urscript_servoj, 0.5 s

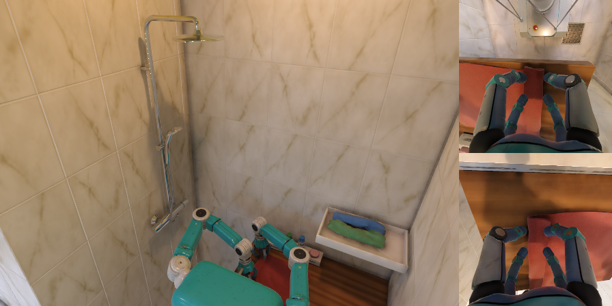R joints 98 10 -73 60 -92 97 23, 495 33 40, 1 -13 -99, -70 -70 9, 41, tips 0 -28 123, 27 0 123, 0 27 123, -28 0 123. L joints 94 38 -76 126 -89 77 -118, 307 36 40, 0 -14 -99, -70 70 -10, 41, tips 0 27 123, 28 0 123, 0 -27 123, -27 0 123. Torso joints 330. Base. Camera -615 -357 1357, 77 42 -49, 47 -88 0
servoj([1.7036, 0.1752, -1.2673, 1.0431, -1.6132, 1.6928, 0.4088]) # right
rq_move(171) # right
set_thumb([0.000, -0.028, 0.123]) # right
set_index([0.027, 0.000, 0.123]) # right
set_middle([0.000, 0.027, 0.123]) # right
set_ring([-0.028, 0.000, 0.123]) # right
servoj([1.6466, 0.6666, -1.3272, 2.1973, -1.5543, 1.3477, -2.0623]) # left
rq_move(171) # left
set_thumb([0.000, 0.027, 0.123]) # left
set_index([0.028, 0.000, 0.123]) # left
set_middle([0.000, -0.027, 0.123]) # left
set_ring([-0.027, 0.000, 0.123]) # left
set_torso([0.330])
set_base([0.000, 0.000, 0.0000])

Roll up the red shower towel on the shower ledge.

servoj([1.6745, 0.1499, -1.2901, 1.0220, -1.6341, 1.6586, 0.4056]) # right
servoj([1.6065, 0.6559, -1.3670, 2.1999, -1.6190, 1.3272, -2.0568]) # left
set_middle([0.000, -0.028, 0.123]) # left
set_ring([-0.028, 0.000, 0.123]) # left
